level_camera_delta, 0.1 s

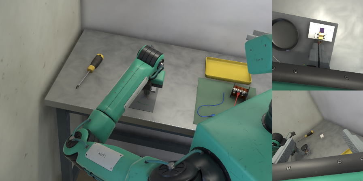R 485 708 1122, -87 10 48, 49 34 81, 110. L 122 936 1042, 6 95 30, 98 0 -20, 1. Camera 961, 6 67 74, 100 -9 0

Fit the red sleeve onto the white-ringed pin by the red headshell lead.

R500500500500500500500 L500500500500500500511
